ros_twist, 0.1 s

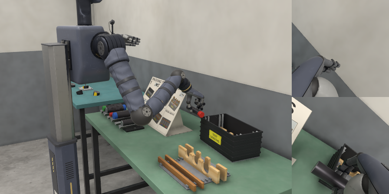R 495 -333 181, 4 0 -100, 97 -26 4, 24, tips 15 28 124, 23 67 126, 6 67 125, -10 43 56, -22 42 51. L 549 285 510, 68 -69 -24, -72 -70 -1, 96, tips 15 12 123, 21 -106 124, 4 -106 125, -13 -107 122, -28 -104 102. Base. Camera -541 -1343 637, 56 79 -26, 81 -58 -1

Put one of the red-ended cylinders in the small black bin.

right_twist: {linear: {x: 0.109, y: -0.112, z: -0.005}, angular: {x: 0.02, y: 0.03, z: -1.25}}
right_gripper: {position: 0.009}
right_thumb: {thumb_x: 0.000, thumb_y: 0.000, thumb_z: 0.000}
right_index: {index_x: 0.000, index_y: 0.000, index_z: 0.000}
right_middle: {middle_x: 0.000, middle_y: 0.000, middle_z: 0.000}
right_ring: {ring_x: 0.000, ring_y: 0.000, ring_z: 0.000}
right_little: {little_x: 0.000, little_y: 0.000, little_z: 0.000}
left_twist: {linear: {x: 0.000, y: 0.000, z: 0.000}, angular: {x: 0.00, y: 0.00, z: 0.00}}
left_gripper: {position: 0.096}
left_thumb: {thumb_x: 0.000, thumb_y: 0.000, thumb_z: 0.000}
left_index: {index_x: 0.000, index_y: 0.000, index_z: 0.000}
left_middle: {middle_x: 0.000, middle_y: 0.000, middle_z: 0.000}
left_ring: {ring_x: 0.000, ring_y: 0.000, ring_z: 0.000}
left_little: {little_x: 0.000, little_y: 0.000, little_z: 0.000}
cmd_vel: {linear: {x: 0.000, y: 0.000}, angular: {z: 0.00}}
